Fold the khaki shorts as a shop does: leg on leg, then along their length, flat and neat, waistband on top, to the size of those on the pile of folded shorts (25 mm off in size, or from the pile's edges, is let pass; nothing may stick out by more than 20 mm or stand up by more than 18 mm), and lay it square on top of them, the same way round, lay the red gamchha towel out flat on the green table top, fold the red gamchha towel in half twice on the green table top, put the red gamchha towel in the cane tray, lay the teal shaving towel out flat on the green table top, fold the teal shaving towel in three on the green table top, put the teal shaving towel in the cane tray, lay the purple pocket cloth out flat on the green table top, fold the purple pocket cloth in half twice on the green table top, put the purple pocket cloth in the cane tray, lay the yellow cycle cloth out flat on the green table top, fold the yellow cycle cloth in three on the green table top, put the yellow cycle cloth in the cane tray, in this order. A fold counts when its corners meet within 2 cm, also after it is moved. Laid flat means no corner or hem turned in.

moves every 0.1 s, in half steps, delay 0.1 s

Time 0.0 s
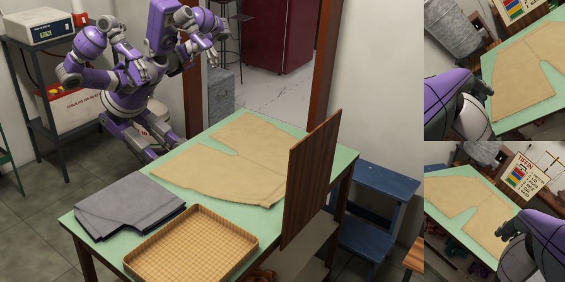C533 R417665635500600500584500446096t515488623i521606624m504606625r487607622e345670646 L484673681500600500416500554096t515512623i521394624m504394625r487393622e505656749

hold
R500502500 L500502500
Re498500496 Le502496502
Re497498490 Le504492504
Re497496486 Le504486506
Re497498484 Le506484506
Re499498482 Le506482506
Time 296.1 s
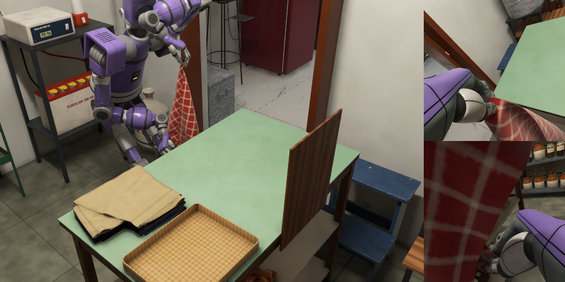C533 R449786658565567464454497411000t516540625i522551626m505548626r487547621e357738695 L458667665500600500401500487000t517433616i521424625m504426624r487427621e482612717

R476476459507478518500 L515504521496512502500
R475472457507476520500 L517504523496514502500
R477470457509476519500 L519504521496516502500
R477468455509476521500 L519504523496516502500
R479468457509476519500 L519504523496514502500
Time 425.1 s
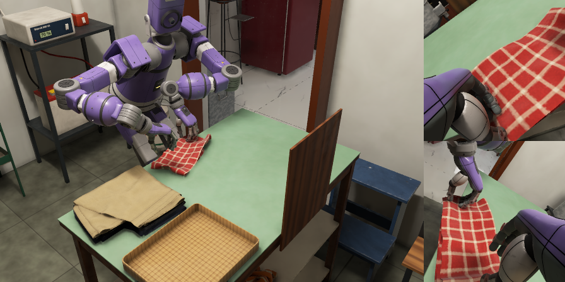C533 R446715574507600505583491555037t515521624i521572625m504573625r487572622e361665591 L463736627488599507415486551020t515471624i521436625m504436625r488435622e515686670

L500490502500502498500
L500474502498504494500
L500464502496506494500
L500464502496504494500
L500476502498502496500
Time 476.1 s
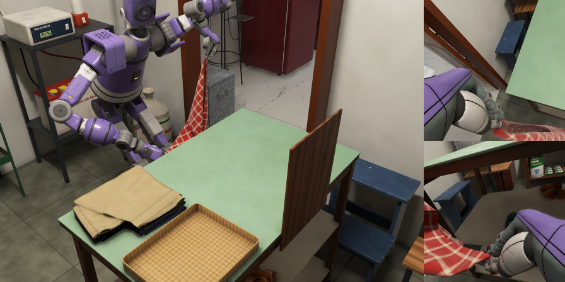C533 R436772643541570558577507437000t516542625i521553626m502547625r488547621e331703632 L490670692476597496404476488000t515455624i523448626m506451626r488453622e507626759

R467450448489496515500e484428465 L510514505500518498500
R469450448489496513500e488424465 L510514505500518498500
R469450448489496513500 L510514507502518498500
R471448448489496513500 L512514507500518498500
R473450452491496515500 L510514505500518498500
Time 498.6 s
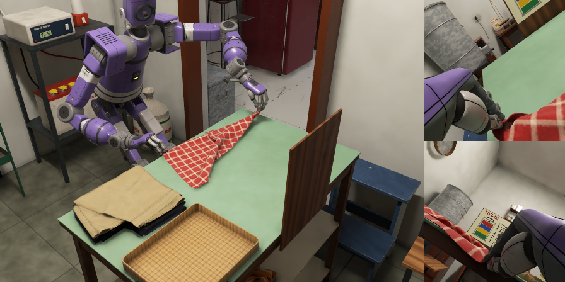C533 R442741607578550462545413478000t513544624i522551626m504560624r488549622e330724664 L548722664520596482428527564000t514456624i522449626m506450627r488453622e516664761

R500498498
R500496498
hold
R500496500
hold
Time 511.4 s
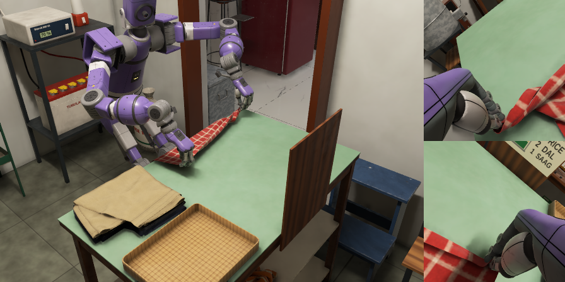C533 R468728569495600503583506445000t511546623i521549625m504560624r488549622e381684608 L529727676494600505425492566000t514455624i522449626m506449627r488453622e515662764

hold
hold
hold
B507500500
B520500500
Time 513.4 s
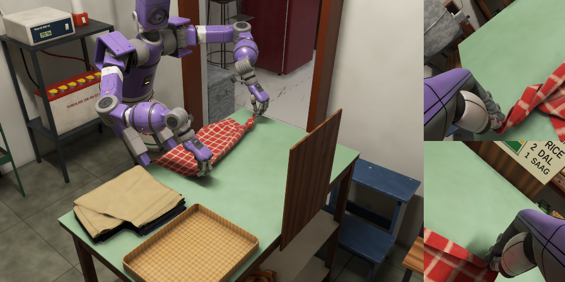C533 R484728554496600503583505445000t511546623i521549625m504560624r488549622e397684594 L545727662494600505425492566000t514455624i522449626m506449627r488453622e532662750

R515522489502500504500 L500522498
R519526487502500504500 L500526498
R519524489502500504500 L498524498
R513516491 L498516498500500502500
R508508496
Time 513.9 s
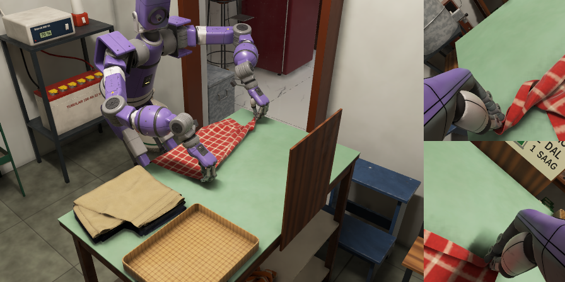C533 R488733552493600505583509445000t511546623i521549625m504560624r488549622e405685596 L545732661494600505425492566000t514455624i522449626m506449627r488453622e532665749

hold
L500500500
hold
hold
hold
L500500502
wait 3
R500496500t508525486i498482491m501493497r500502500 L500496500t504473486i497515493m499509494r499495501
R500488500t506505497i500503500m500502500r500508500 L500490500500500498500t501502500i499493501m498487500r498478504
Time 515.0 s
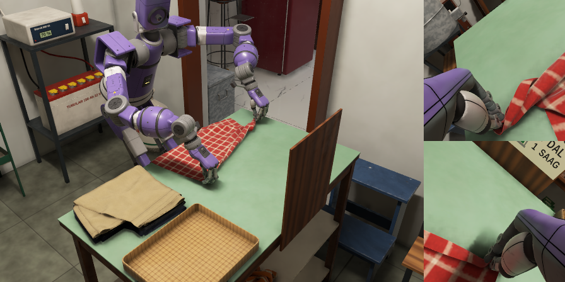C533 R489734551493600505583508445000t511546623i521549625m504560624r488549622e405685596 L545733662493600505425491566000t514455624i522449626m506449627r488453622e532665749

R498480500500500498500t504480502i500520501m500513501r499526502 L498482502t501532503i500465502m498461501r498459503
R498476500498500496500t505471502i500525500m500515501r500526500 L498478502498500496500t501549501i500459501m498458500r499458500
R496476500498500496500t505468502i499522500m500514501 L498476502t501550499i499464499m499468498r501472498
R498476502498498496500t501483500i500513499m500507500 L498478502498500496500t500528497i499479497m500484497r503488498
R496478504498498494500t500495500i500505500m500502500 L496480502496502496500t500510498m500492498r502492498
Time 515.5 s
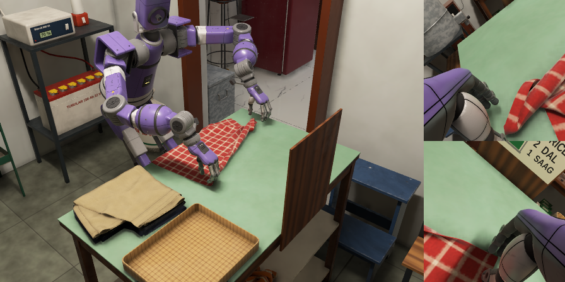C533 R488728551495600503583506445042t516518624i521574626m504575625r487576622e403684595 L545728662495600504425494566080t515502626i521407627m504406627r486407624e532663751

R494482506496498494500t499501500 L496484502496502496500
R490484507496500494500 L494486504496502496500t500499500
R490484507496500492500 L494486504498504496500
R488484507496500492500 L492488504498504496500
R487484509496498492500 L490488503496504498500
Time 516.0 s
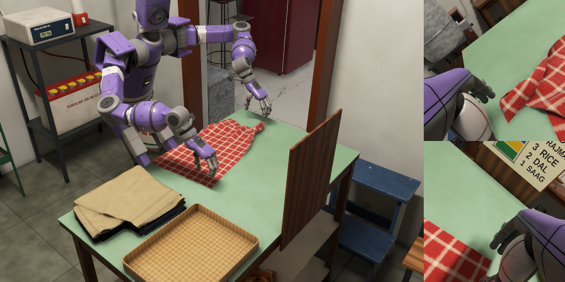C533 R487724553501600499584499446045t515517624i521577626m504576625r488577622e396684594 L543724663499600501426499568090t515505625i521401625m504401625r488400622e531662754

R485484511498498494500 L490488505496502498500
R483486511496498494500 L488488505496502496500
R481488513496498492500 L488490505498504496500e498488508
R477488515496498492500 L486492505498504496500e499490510
R477488515498498492500e458492501 L484492507498504496500
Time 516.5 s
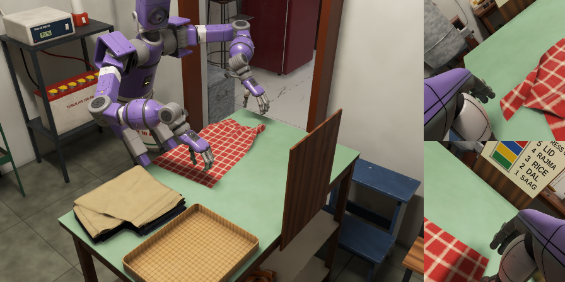C533 R482720556507600495585491447045t515517624i521577626m504576625r488577622e387684594 L541721664502600498428503570090t515505625i521401625m504401625r488400622e531661757

R477490517498498492500 L484492507496502496500
R475492518496500494500 L484494507496502496500
R473494518496500494500 L484498507496504496500
R477494515498498494500 L486498505
R481498513498498496500 L488498505498502498500
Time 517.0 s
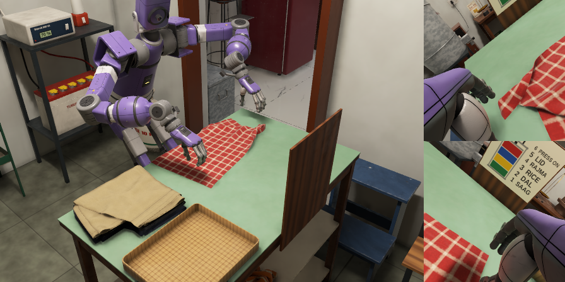C533 R476717560514599491584484449045t515517624i521577626m504576625r488577622e376682595 L537720665505600494431508572090t515505625i521401625m504401625r488400622e530661760

R490500507
hold
hold
hold
B499500500
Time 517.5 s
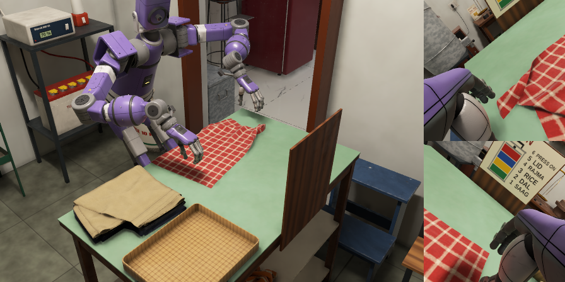C533 R475717561515598491584483449045t515517624i521577626m504576625r488577622e374682595 L536720666506600493431509572090t515505625i521401625m504401625r488400622e530661761

B490500500
B475500500
B462500500
B458500500
B464500500
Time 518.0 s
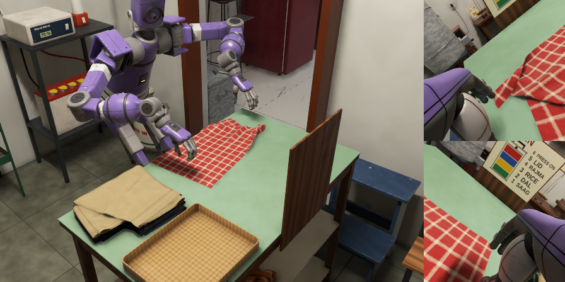C533 R464717570515598491584483449045t515517624i521577626m504576625r488577622e364682604 L525719675506600493431509572090t515505625i521401625m504401625r488400622e520661769

B480500500
hold
hold
hold
hold
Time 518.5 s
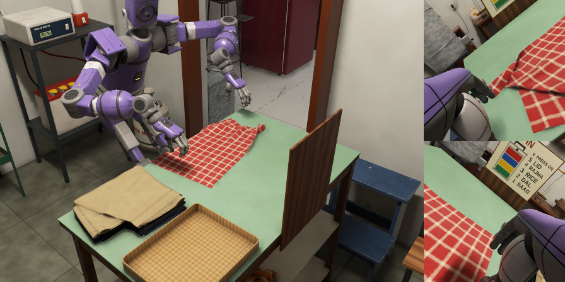C533 R461718573515599491584483449045t515517624i521577626m504576625r488577622e361682607 L522720677506600494431509572090t515505625i521401625m504401625r488400622e516661772

hold
hold
hold
hold
Re504522506
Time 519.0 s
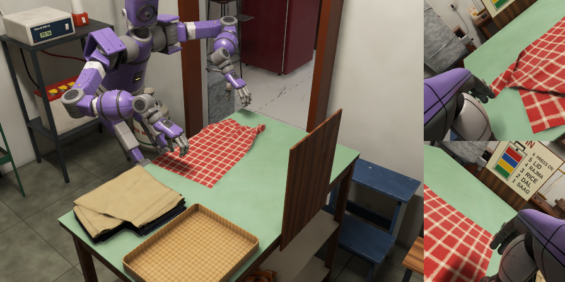C533 R461717573515599491584483449045t515517624i521577626m504576625r488577622e361682607 L522720678506600494431509572090t515505625i521401625m504401625r488400622e516661772

Re509538510
Re513548513
Re515548515
Re519550517
Re523550519
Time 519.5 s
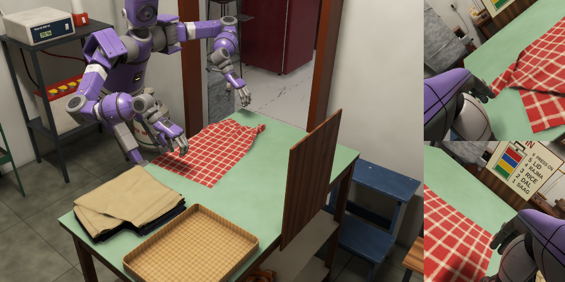C533 R461717573515598491584483449045t515517624i521577626m504576625r488577622e364693610 L522720678506600493431509572090t515505625i521401625m504401625r488400622e516661772

Re527552522
Re532552524
R494502502498500498500e520546525 L498502498
R481502509496498494500e483528521 L490504495498502498500
R461500518493494488500e443516521 L481508491494504494500
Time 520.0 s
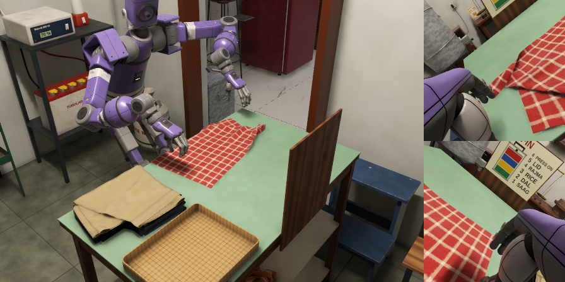C533 R459718574517598490584481450045t515517624i521577626m504576625r488577622e367705616 L521720677506600493431509572090t515505625i521401625m504401625r488400622e516661772

R441500526491492481500e405510528 L473512488492506492500
R432502532488490475500 L471514486489506491500
R432502534488490475500 L471516486489506491500
R434502534488490475500 L473516488489506491500
R436506534488490475500 L477518491489506491500
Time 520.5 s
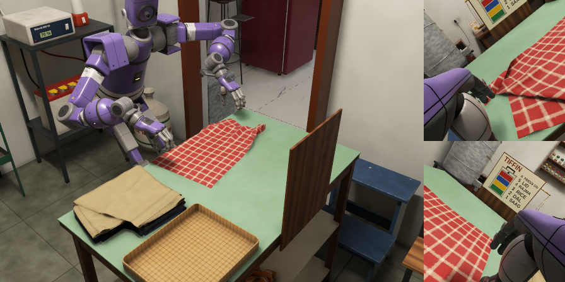C533 R444717582537591482582458460045t515517624i521577626m504576625r488577622e341706627 L515724674513598484436521574090t515505625i521401625m504401625r488400622e516666770

R440508532488488475500e420508573 L482518495489506491500
R442510532490488475500 L486518497492506492500
R442514530490490475500e441508578 L488516499492508492500
R444520529490490475500e453516583 L490516499492508492500
R446528527492490474500e475534590 L492516500492506494500
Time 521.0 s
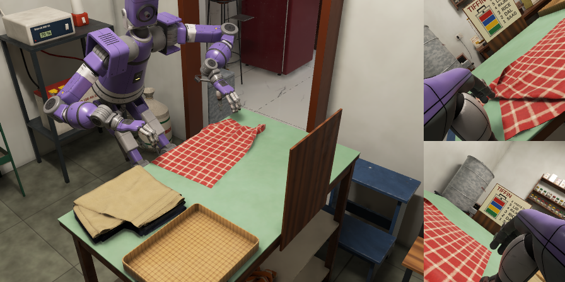C533 R430719590559578478573437473045t515517624i521577626m504576625r488577622e324709647 L511728672519595475443532576090t515505625i521401625m504401625r488400622e516671772

R449534525492492472500e504558598 L494518500492508494500
R457540523490490473500e534576600 L494518500492508494500
R467542518490490473500 L498520500494506494500
R475548514490490471500 L502522500494502494500
R481564511492490470500 L504526496
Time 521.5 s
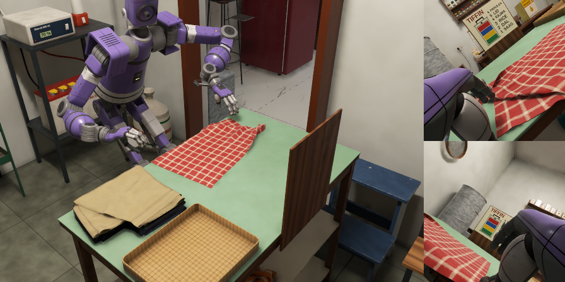C533 R420729595578559478556419484045t515517624i521577626m504576625r488577622e333726670 L510732672522592467449540576090t515505625i521401625m504401625r488400622e515675774

R487570509492492474500 L506526494496500498500
R492562504493494480500 L506522494496500498500
R496544500495496486500 L504516498
R498522500
hold
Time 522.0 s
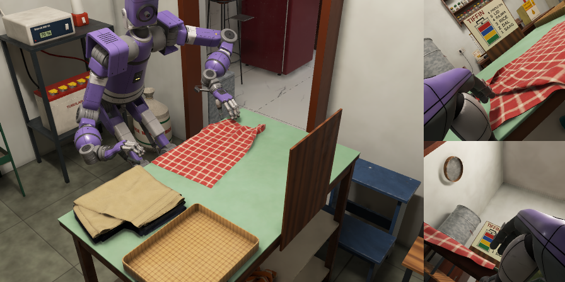C533 R418741596588544479543410490045t515517624i521577626m504576625r488577622e346733674 L511737671523591465449542575090t515505625i521401625m504401625r488400622e514678773

hold
hold
R502496500502502504500t500497500i500503500m500503500r500503500
R504494498505504510500
R508490498505508518500 L500502500
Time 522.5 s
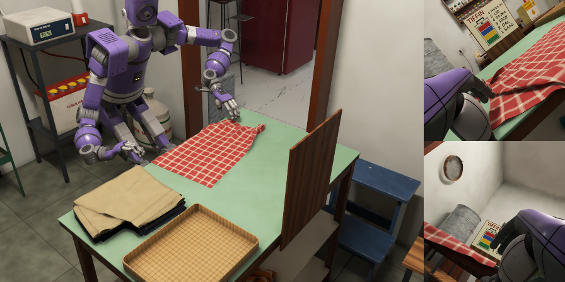C533 R418741596586547479545412488048t515515624i521579626m504578625r488579622e344733675 L511737671523591465449542575090t515505625i521401625m504401625r488400622e514678773

R512490495505510524500t500499500e460480494
R517490491508510526500 L500506498
R521492489507510524500 L500506498
R525494484507512524500 L500508500
R529496482507510524500 L502508502
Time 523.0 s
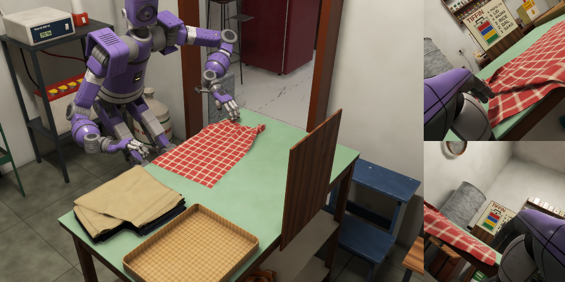C533 R422739593572565476562424478050t515514624i521579626m504579625r488580622e334727670 L511738671523591465449542575090t515505625i521401625m504401625r488400622e514679773

R538500474503506516500 L502510500e502498496
R548506465500504506500 L500514500
R536518474 L500518500
R515524489 L500518500
R500518500 L500510500
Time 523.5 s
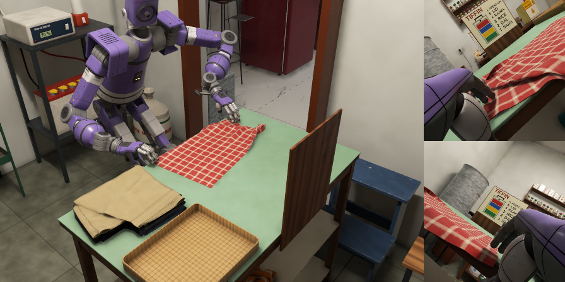C533 R430742587566571475566429474050t515514624i521579626m504579625r488580622e335725660 L512742671523591465449542575090t515505625i521401625m504401625r488400622e514680772

hold
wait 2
Ri500499500
hold
L496500502
R498500502i500498499 L492500506m500501500
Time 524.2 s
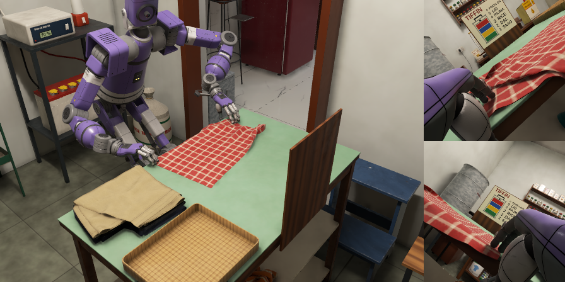C533 R430743587566571474566429475051t515514624i521580626m504580625r488580622e336726661 L511743671523591465449542575090t515505625i521400625m504400625r488400622e514681772

R496500502 L485500513
R496500504 L479500517
R496500504m500499500 L477500519
R494502504 L475500522
R494502504 L475500522
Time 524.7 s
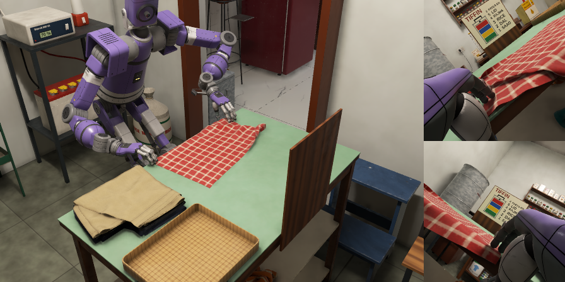C533 R429743588566571474566429474050t515514624i521579625m504580625r488580622e335726662 L506742675523591465449542575090t515505625i521400625m504401625r488400622e513682775

R494502504i500499501 L475500522e497500510
R494500504 L479502517e498498508
R496500504 L485500513
Ri500498500 L488500509
Rm500499500
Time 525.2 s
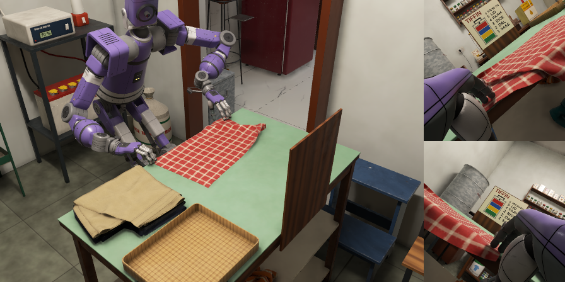C533 R428743589566571474566429474051t515514624i521580626m504580625r488580622e334725663 L501742680523591465449542575090t515505625i521400625m504401625r488400622e512682777

hold
Ri500498500
hold
hold
Ri500497500 Lm500499500
hold
Ri500497499
hold
hold
Ri500498500 Lm500501500
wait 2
Rm501499500
hold
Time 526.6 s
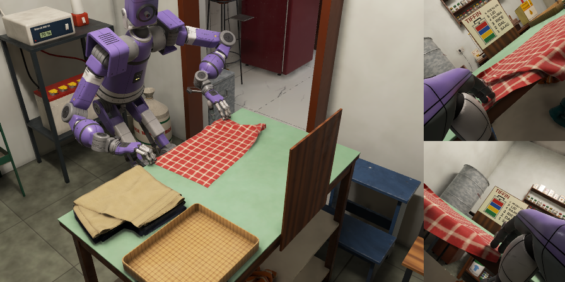C533 R428743589566571474566429475050t515514624i521579625m504579625r488580622e334725663 L501742680523591465449542575090t515505625i521400625m504401625r488400622e512682777

R500498500i500499500 L502498498
R500494498 L502494498
R502492498 L506492496
R504492496i500501500m499501500 L512492493
R506496496 L515496491
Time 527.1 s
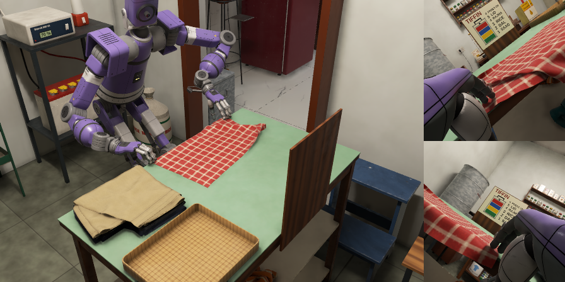C533 R428742589566571474566429474049t515514624i521578625m505579625r488580622e334725662 L503741679523591465449542575090t515505625i521400625m504401625r488400622e512681777

R506498494 L517498489
R506500496 L517500489
R506502496 L515500489
R506506496 L513504491
R504510496 L510510493
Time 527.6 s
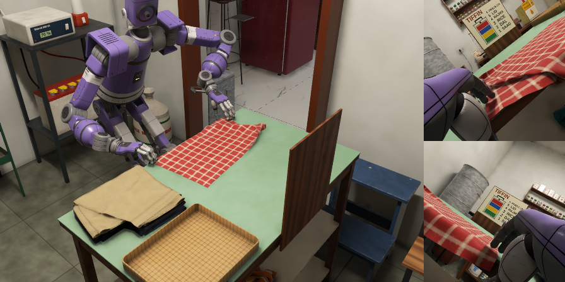C533 R430742587566571474566429475050t515514624i521579625m504579625r488580622e335725660 L507741676523591465449542575090t515505625i521400625m504401625r488400622e513681776

R502512498 L504514498
R502510500 L502512500
Re498498496
L500506500i500501500
Rm500499500
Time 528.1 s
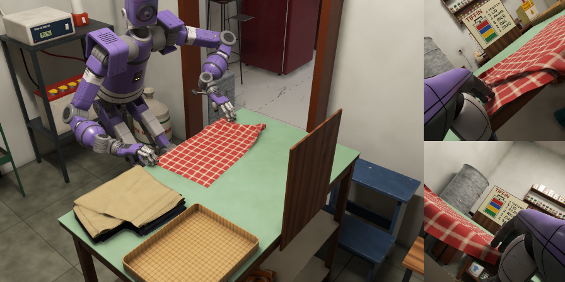C533 R430743587566570474566429475051t515514624i521580625m504580625r488580622e336726660 L507743676524590464449543575090t515505625i521400625m504400625r488400622e512682776

hold
Ri500498500m500498500
hold
R500504500 L496504504i500502501
R498504502 L492504506
R494504504 L487504511
R494504506i500497500 L483504515i500503501e500496506
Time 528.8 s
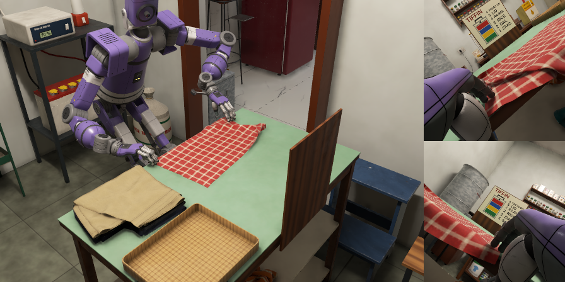C533 R430743588566570474566429475052t515514624i521581625m504581626r488580622e335725661 L506743677524590464449543575091t515505625i521399625m504399625r488400622e512682776

R494504506m501497499 L481504517m500502501
R494504506 L481504517i500504501
R494504504i500496500m501496499 L485504513i500504500m500503501
R494504504 L489504511i500505500
Rm500497500
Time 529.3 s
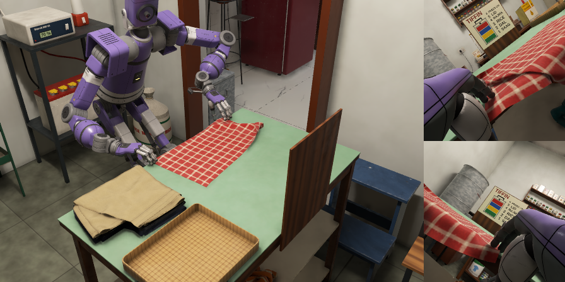C533 R428743589566570474566429475051t515514624i521580625m505580625r488580622e335725662 L502743680524590464449543575090t515505625i521401625m504400626r488400622e512682778

Ri500496500 Lm500503500
Rm499497500
R500506500 Lm500503500
Ri500496500 Lm500503500
hold
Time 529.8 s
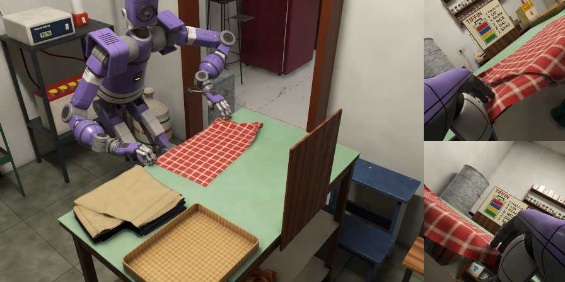C533 R428743589566570474565429475051t515514624i521580626m504579625r488580622e335725663 L502743680524590464449543575090t515505625i521401625m504400625r488400622e512682778

Li500502501
Ri500495500
hold
hold
R500506500
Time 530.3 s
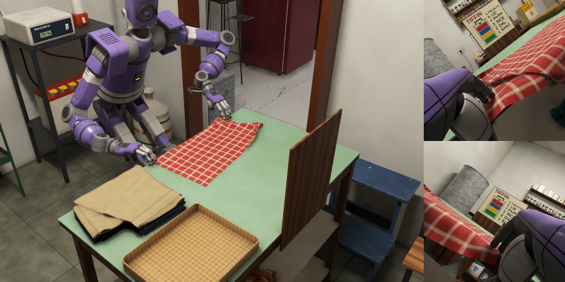C533 R428743589567570474565429475050t515514624i521580626m504579625r488580622e335726663 L502743680524590464449543575089t515505625i521401625m504401625r488400622e512682778

Rm500498500
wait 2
Li501502501
Ri500495499 Lt500498500i500503501m500504500r500501500
L500496502t500493500i500508500m500508500r500506500
L498486502502502500500t500489500i500511500m500512500r500511500
L498488502496504496500t500489500i500510500m500512500r500511500
L500496500488504493500t500490500i500510500m500512500r500511500
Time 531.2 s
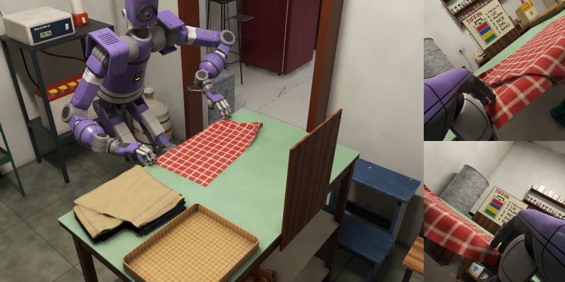C533 R428743589567570474565429475050t515514624i521579625m504579625r488580622e335726663 L502741681524590464450543575072t515497625i521410626m504410625r488408622e511681780

L502504500483504489500t500490500i500510500m500512500r500511500
Rm500499500 L502504500481506489500t500490500i500510500m500505500r500510500
L500506502481508489500t500497500i500504500m500505500r500505500
L502508502481506489500t500498500i500504500r500503500
Ri500496500 L502508500481506489500m500501500r500504500
